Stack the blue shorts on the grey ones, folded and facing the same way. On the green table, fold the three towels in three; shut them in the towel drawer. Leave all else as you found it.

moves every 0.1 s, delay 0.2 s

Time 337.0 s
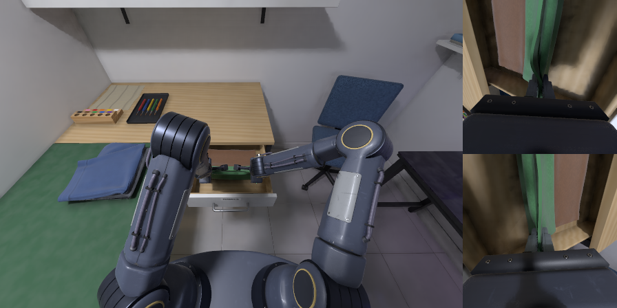C549 R526677373499587550499450587009e576572319 L470677372500587549501549413009e474557307 E500549

R500513487490500499500 L500513487490500500500
R500512488490500500500 L500512488490500500500
R501511488490500500500 L499511488490500500500
R500510489491500500500 L499510489491500500500
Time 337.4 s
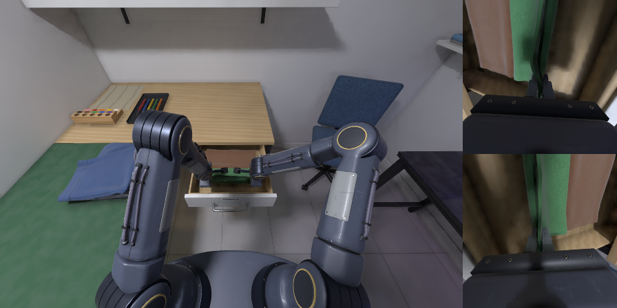C549 R526684367500593536498464593008e576574321 L470684366500593536501536407009e464559312 E500549

R500506492494500500500 L500506493494500500500
L500502496
hold
hold
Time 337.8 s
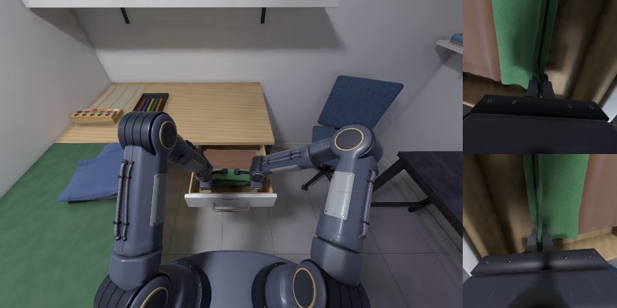C549 R526688363499597525498475597008e577577322 L470689363500597525501525403008e455561316 E500549

L499499499499500500500
R500500499499500500514 L499499499499500500515
R500500499498500500500 L499500499498500500500
R500500498497501499509 L500500498498500500509
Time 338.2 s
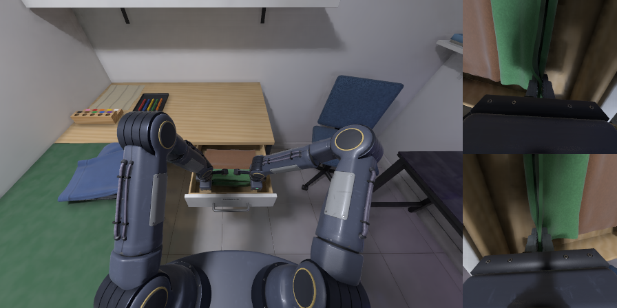C549 R526688363499597525498475597008e577577322 L470689362500597525501525403008e454561316 E500549

R500500497497500499500 L500500497497500500500
R499500497497500500505 L500500497497500500503
L500500498498500500500
R500500498498500500516 L501500498498500500516
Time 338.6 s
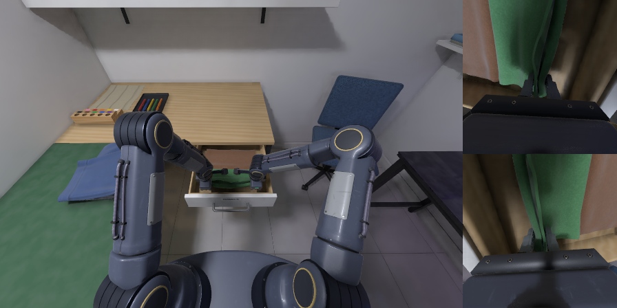C549 R526689363500597523499477597022e577578323 L470689362500597523501523403023e452562317 E500549

R500500498497500500500 L500500498497500500500
R500500497497500500500 L499500497497500500500
R500500495496500500500 L500500495496500500500
R500499493494500500500 L500500493494500500500
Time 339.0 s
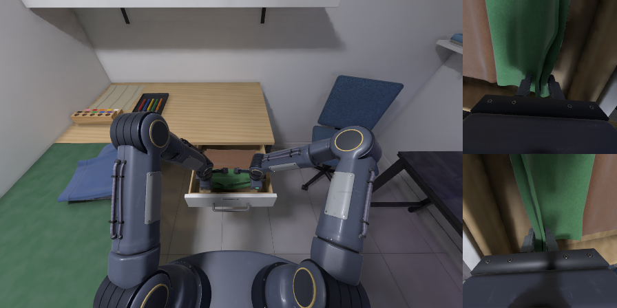C549 R526689362500598518499482598027e577579323 L470689361500598518502518402034e449563318 E500549

R500500492493500500500 L500500492493500500500
R500500491494500500500 L500500491494500500500
R500499491494500500500 L500499491494500500500
R499498491495500500500 L500498491495500500500
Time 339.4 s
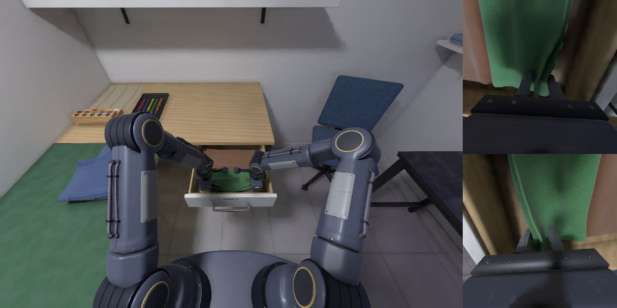C549 R526689359500599510499490599034e578580323 L470689359500599510501510401034e445564319 E500549

R499498492495500500500 L500498492495500499500
R500496492496500500500 L500496492496500500500
R500486495498500500500 L499486495498500500500
R500473498 L500473497
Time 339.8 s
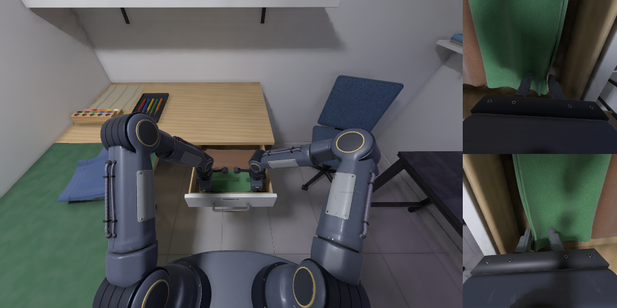C549 R526689356500600502499498600034e579581324 L470689355500600502501502400034e442565319 E500549

R500465499e506483488 L500465499
R500463500502500500500e506482487 L500463500502500500500
R500462501e505480485 L500461501
R500462500502500500500e503481485 L500462500502500500500
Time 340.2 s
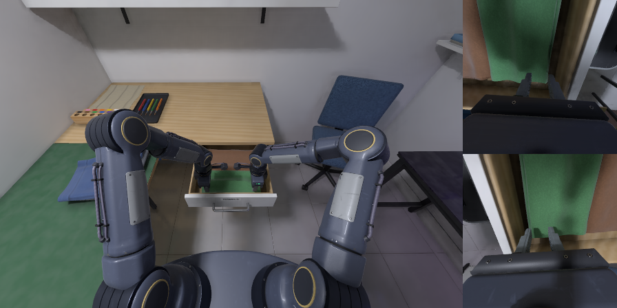C549 R526679355500600501499499600034e581576320 L470679354500600501501501400034e440560314 E500549

R500461501503500500500e503480484 L500461501503500500500
R500460501504500500500e503480483 L500461501504500500500
R500461501505500500500e502481482 L500461501505500500500
R500462501505500500500e501482482 L500462501505500500500
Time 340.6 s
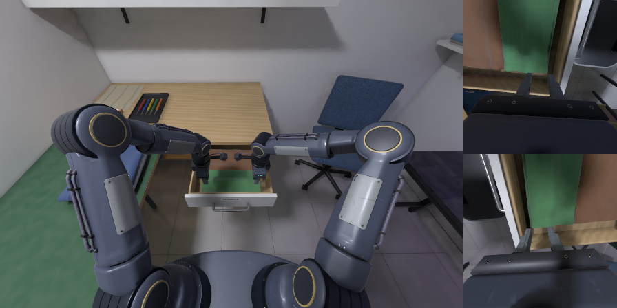C549 R526663356500600505499495600034e583567313 L470663355500600505501505400034e436551305 E500549

R499461501505500500500e501482482 L500460501505500500500
R499464501504500500500e500485484 L500464501504500501500
R500477500e500492490 L499477501
R500492500 L500492500501500500500
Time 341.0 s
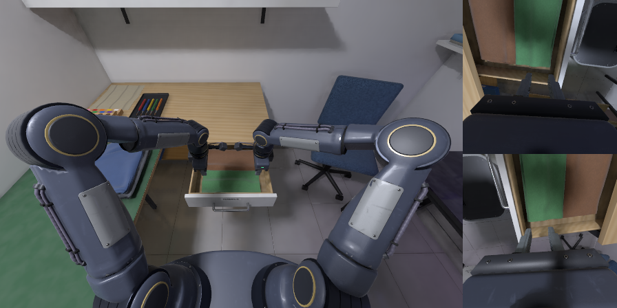C549 R526646356500599512499488599034e584559305 L470646356500599512501512401034e434544295 E500549

R500499500
hold
hold
hold
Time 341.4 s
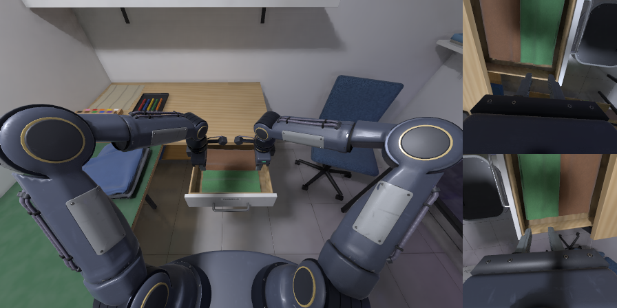C549 R526640357500599513499487599034e584556302 L470640356500599514501514401034e433542291 E500549

R501500499
L501499499
R501499499
hold
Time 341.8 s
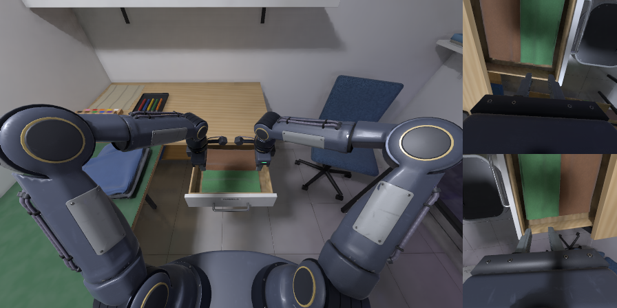C549 R526640357500599513499487599034e584556302 L470640356500599514501514401034e433542291 E500549

hold
hold
R505484496502500500503 L489487499502500500504
R511468492504500500496 L478473499505500500508
R513461489505500500500 L473467498506500500500
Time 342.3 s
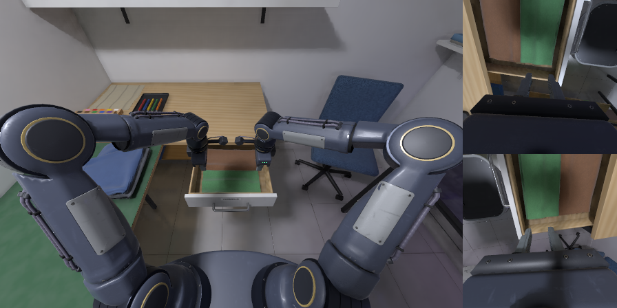C549 R526640357500599514499486599034e584556302 L471640356500599514501514401034e433542291 E500549

R514461490504500499491 L473467499506500500512
R514462491504500499500 L474468501506500500500
R514461491504500500500 L474467500506500500504
R514462490504500500500 L474467499506500500500
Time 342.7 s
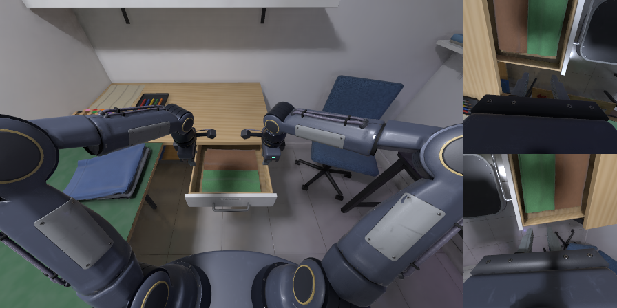C549 R532626353500598520499480598028e586548289 L460628356500598522501522402046e427538280 E500549

R512464491504500500500 L475469499505500501500
R507478494 L484481500503500501500
R503492497500500500503
hold
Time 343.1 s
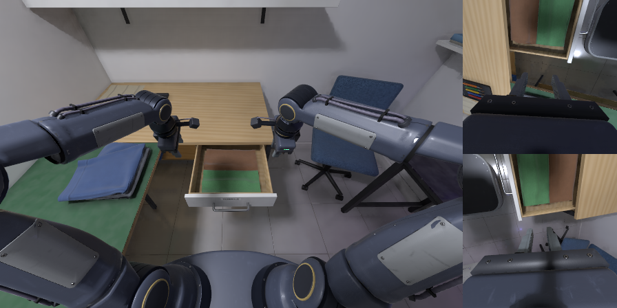C549 R537610350500597526499474597028e586542274 L449614356500595530501530405050e423536268 E500549

hold
R500499499
R500499499501500500495
L500499499
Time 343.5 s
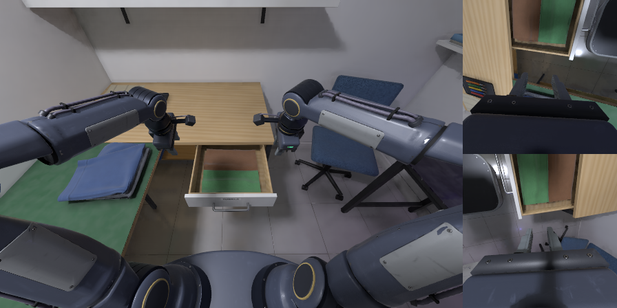C549 R538608349500597526499474597031e586541272 L448613357499595531501531405050e422536267 E500549

R500499499500500500500
R500499499500500500505
hold
hold
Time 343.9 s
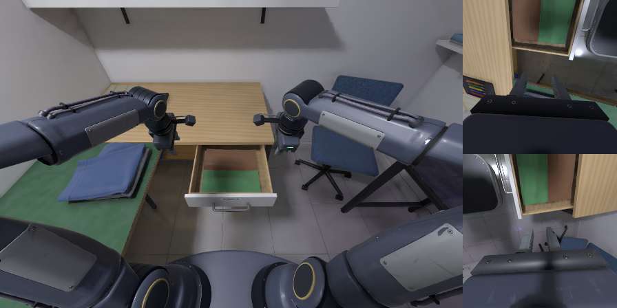C549 R538608349500596526499474596026e586541272 L448613357499595531501531405050e423536267 E500549

B500500503
B501501509
B502502516
B503503523
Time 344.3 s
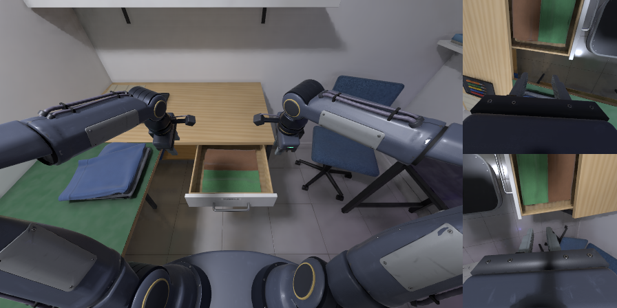C549 R538608349500597526499474597026e586541272 L448613357499595531501531405050e423536268 E500549

B503504529
B504505536
B505506542
B505507548
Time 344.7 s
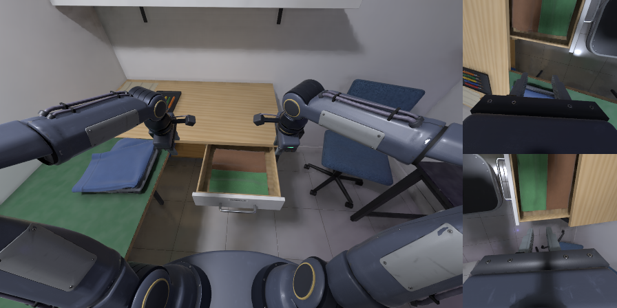C549 R538608349500597526499474597026e586541271 L448613357499595531501531405050e423536268 E500549

B506508555
B506508560
B507509564
B507510568
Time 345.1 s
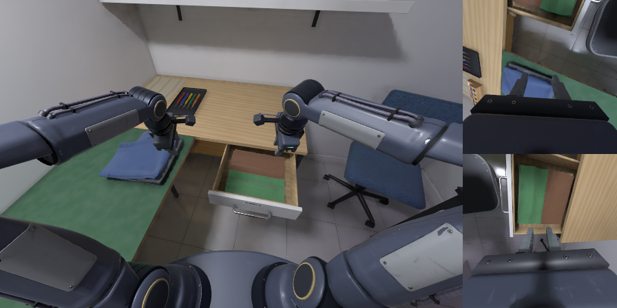C549 R538608349500597526499474597026e587541270 L448613357499595531501531405050e424536269 E500549

B508510572
B508510577
B508511578
B508512582
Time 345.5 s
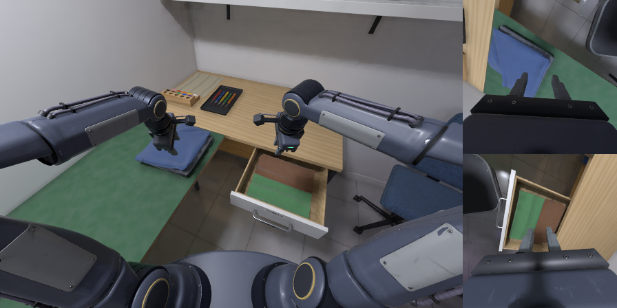C549 R538608349500597526499474597026e587541269 L448613357500595531501531405050e424536269 E500549

B509512583
B509511584
B509512586
B508512587
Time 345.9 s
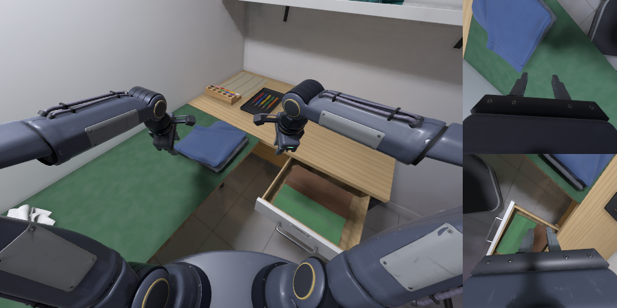C549 R538608349500597526499474597026e587541269 L448613357500595531501531405050e424536269 E500549

B509512586
B509512584
B509512582
B508511581
